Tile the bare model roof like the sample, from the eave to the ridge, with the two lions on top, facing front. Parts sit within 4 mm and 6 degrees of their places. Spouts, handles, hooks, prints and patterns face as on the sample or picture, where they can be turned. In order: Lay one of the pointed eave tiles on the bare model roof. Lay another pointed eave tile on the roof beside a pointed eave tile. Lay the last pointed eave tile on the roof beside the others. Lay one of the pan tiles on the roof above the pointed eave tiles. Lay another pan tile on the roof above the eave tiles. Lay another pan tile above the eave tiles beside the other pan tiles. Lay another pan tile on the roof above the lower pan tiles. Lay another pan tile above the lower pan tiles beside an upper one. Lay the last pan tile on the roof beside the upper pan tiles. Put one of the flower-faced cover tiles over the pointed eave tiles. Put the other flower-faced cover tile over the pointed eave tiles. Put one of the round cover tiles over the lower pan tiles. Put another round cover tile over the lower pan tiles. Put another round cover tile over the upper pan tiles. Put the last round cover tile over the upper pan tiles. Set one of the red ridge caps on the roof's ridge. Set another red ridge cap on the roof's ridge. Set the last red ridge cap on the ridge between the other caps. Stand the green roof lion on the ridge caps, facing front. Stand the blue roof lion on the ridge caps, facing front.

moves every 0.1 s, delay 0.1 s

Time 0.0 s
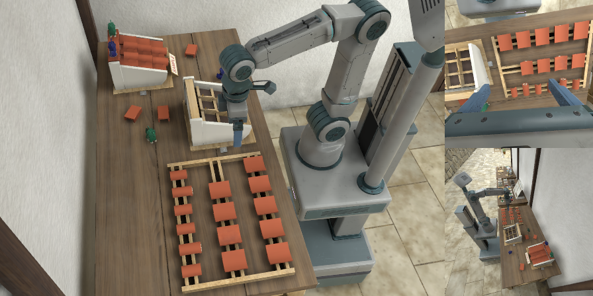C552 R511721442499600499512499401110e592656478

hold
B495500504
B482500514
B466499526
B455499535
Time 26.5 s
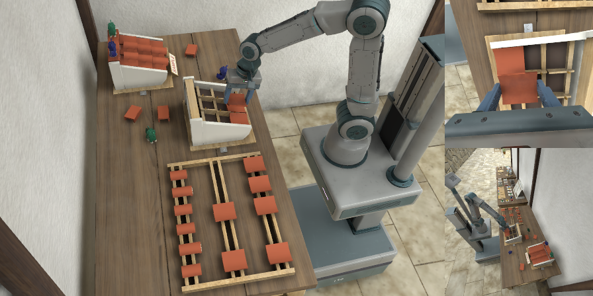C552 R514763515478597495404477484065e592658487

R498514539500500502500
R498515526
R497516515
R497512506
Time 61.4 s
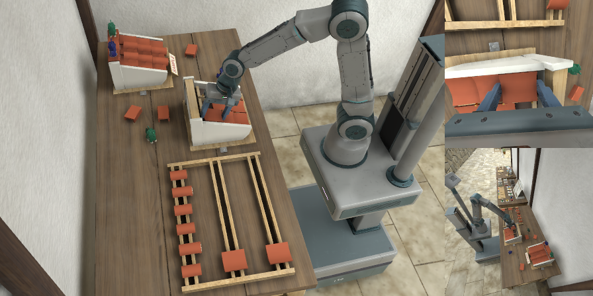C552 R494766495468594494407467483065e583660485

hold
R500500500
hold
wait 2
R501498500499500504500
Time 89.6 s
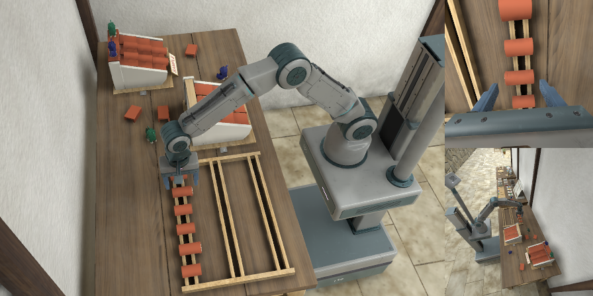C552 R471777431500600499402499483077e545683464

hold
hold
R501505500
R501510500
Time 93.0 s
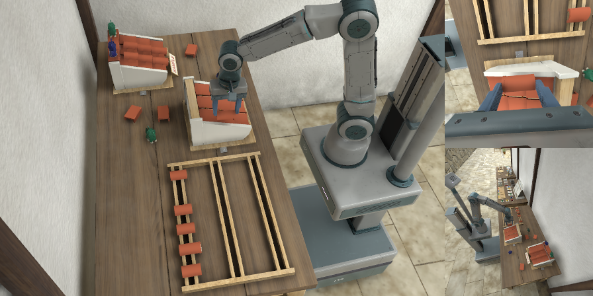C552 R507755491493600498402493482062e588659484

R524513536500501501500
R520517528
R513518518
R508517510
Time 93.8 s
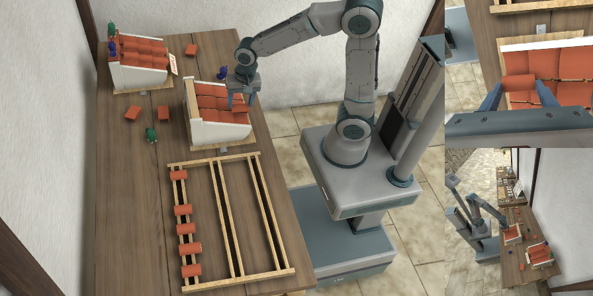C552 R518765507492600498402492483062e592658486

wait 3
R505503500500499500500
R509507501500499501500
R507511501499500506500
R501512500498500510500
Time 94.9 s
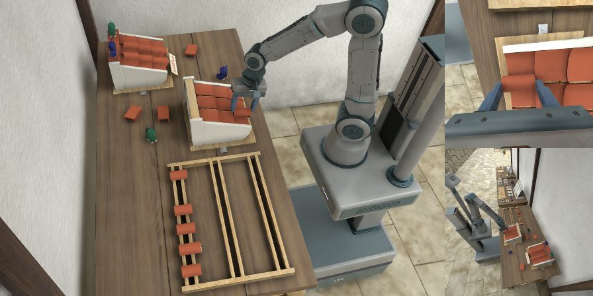C552 R519770508481598497403481483062e594658486

R500504500499500505500
hold
hold
hold
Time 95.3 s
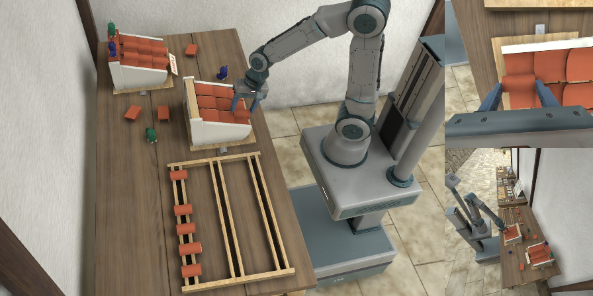C552 R519772508475597495405474483062e596657486

R500500500500500499510
R500500500500500499506
hold
hold
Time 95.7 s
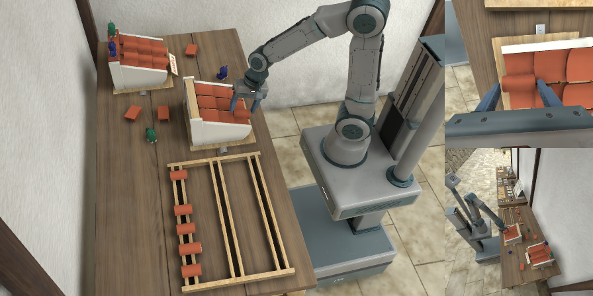C552 R519772508475597495405475483068e595657486

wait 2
R501492497
R501483491
R498479478
R493481466501500499500
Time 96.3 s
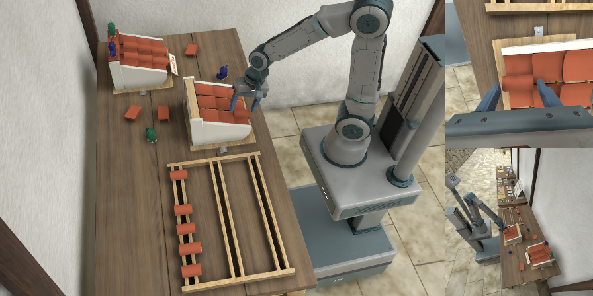C552 R519768506475597495405475483068e598657485

R488485455501500498500
R485489449500500497509
R483494446500500496500
R482497446500500496500
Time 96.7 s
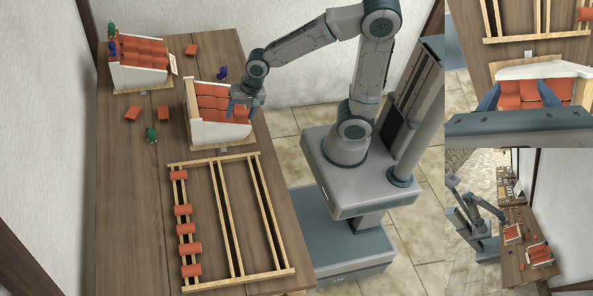C552 R515762488478597496404478483073e601657482

R482499446500500497500
R482500446500500497500
R482502446501500497500
R482503446501500497500e467508494
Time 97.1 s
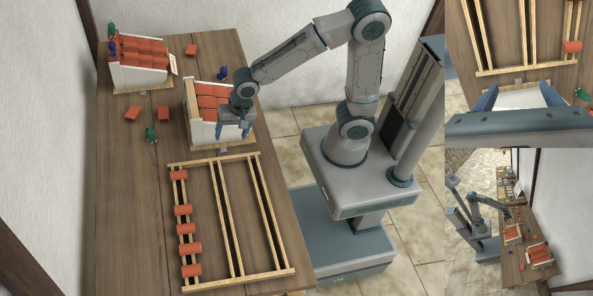C552 R508761465483599497403483483077e592658480

R482503446500500497500
R481504447500500497500
R481505445500499497500
R481506445500500497500
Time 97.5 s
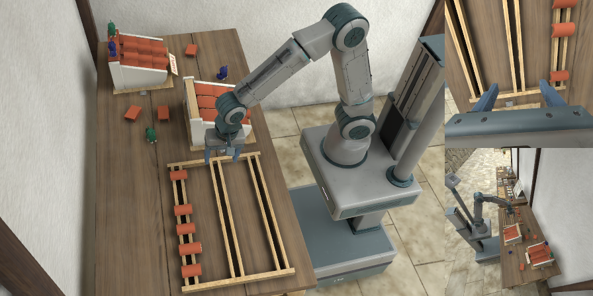C552 R501762442488599498402488483077e577662476

R481506447500500497500
R481507447500500497500
R482508446500500497500
R482510447500500497500
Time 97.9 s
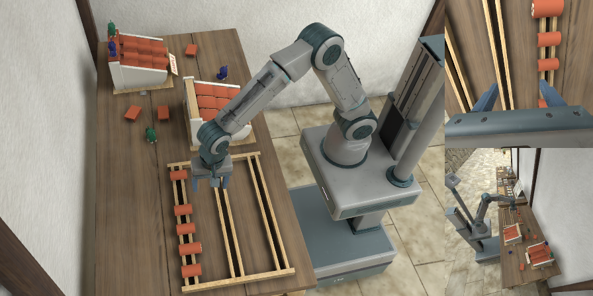C552 R493765419494600498402493482077e562670466

R481512447500500498500
R481513449500500498500
R484514454500500498500
R487515462500500498500
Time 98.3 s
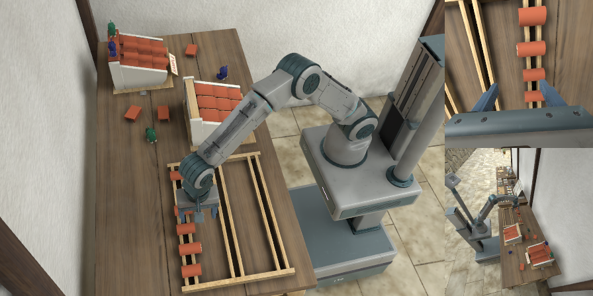C552 R486769396498600499402498482077e549684452

R491515473
R494514483
R497510492
R499507497
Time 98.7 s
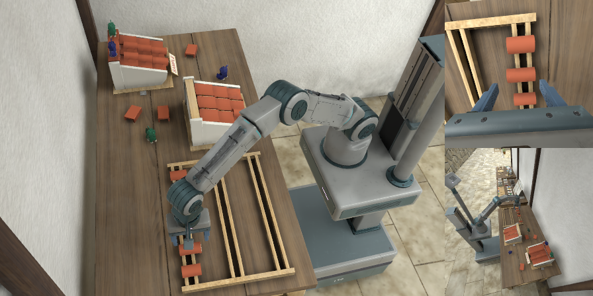C552 R481776383500600499402500482077e543695442

hold
hold
hold
R499504500
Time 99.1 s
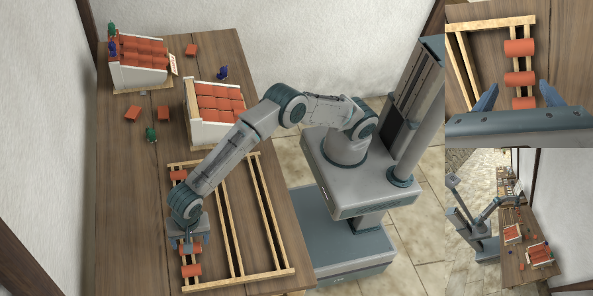C552 R481778383500600499402500482077e543696442

R498509500e495505502
R498512500
R499510500
R500506499
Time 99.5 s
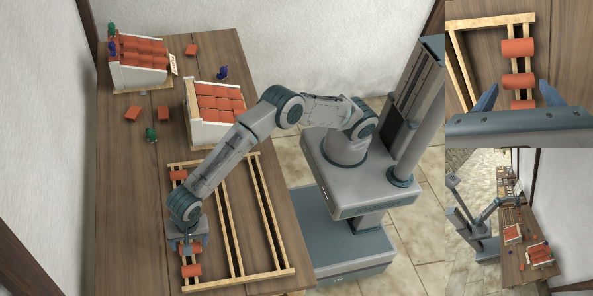C552 R480781383500600499402500483077e541698442

R501503500
hold
R500500500
hold
R500500500500500500474
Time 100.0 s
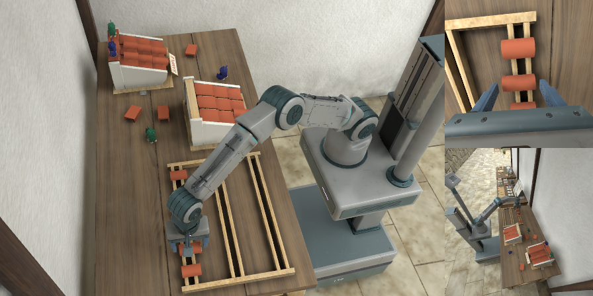C552 R481782383500600499402499482077e541698442

hold
hold
hold
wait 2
R501492503
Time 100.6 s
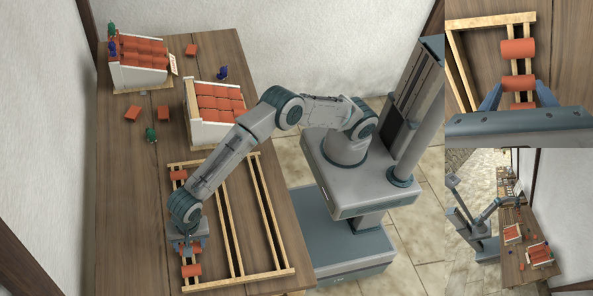C552 R481783382500600499402499482062e541698442

R502483508
R504476519
R507475530
R509476540
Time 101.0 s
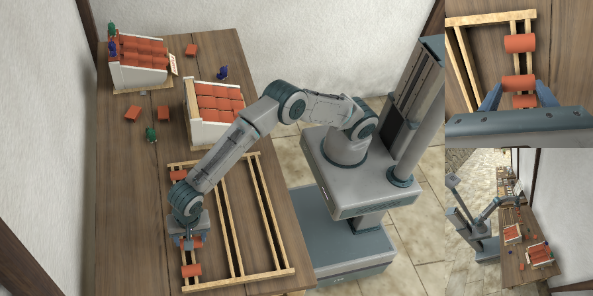C552 R481777386499600499402499482062e543694445

R511478546500500500500
R512482550500500501500
R513484551
R513486552
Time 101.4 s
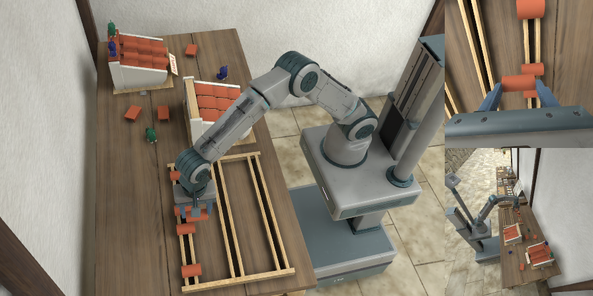C552 R486768405498600498402498482062e551680457

R513488552500500500500e523478530
R513489552e524480528
R513490552e525482524
R512491552501500501500e526484521
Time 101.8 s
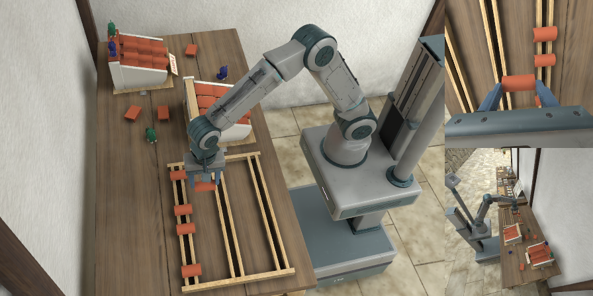C552 R491763427497600498402497482062e562670470

R513492553
R513492553
R513493552500500500500
R513494552
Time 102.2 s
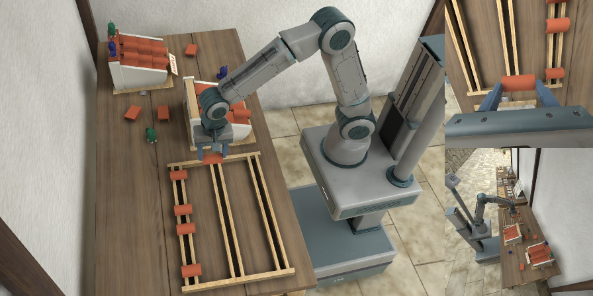C552 R496759450496600499402496482062e573664478

R513494553500500501500
R513495553
R513496552500500501500
R513498552
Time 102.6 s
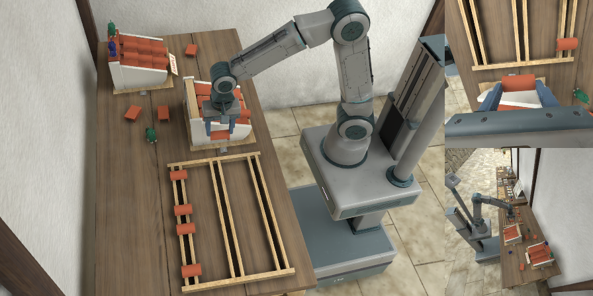C552 R501757472495600498402495482062e583660483

R514498553
R514500553
R514501553500500501500
R514504552
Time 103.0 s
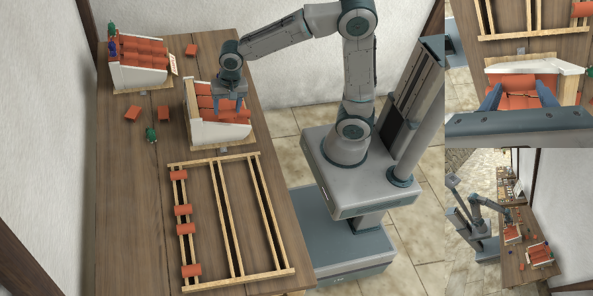C552 R507756497494600498402494482062e589659487

R514507550
R513511544
R511514536500500501500
R508515524
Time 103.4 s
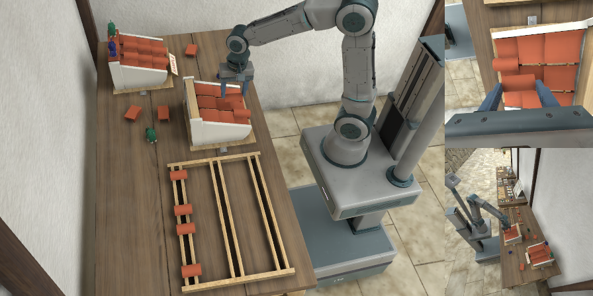C552 R512759515493600498402493482062e589659490

R506514514
R503511507
R501507503
hold
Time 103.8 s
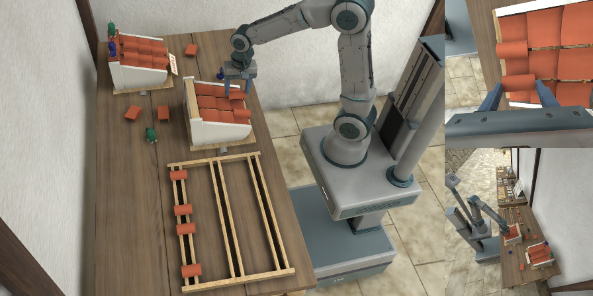C552 R515765523492600498402492482062e587660493

R500501499
hold
hold
hold
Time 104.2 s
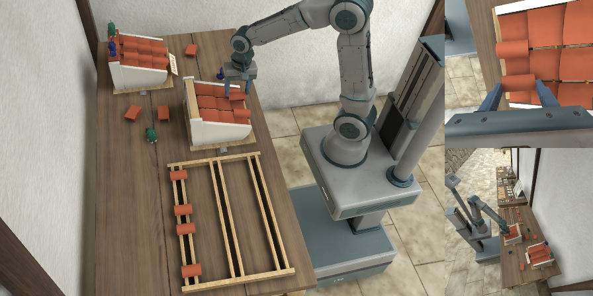C552 R515766523492600498402492482062e586660493

hold
R505502501
R508506502500500501500
R506510501499500506500
R502511500498500510500
R500507500499500508500
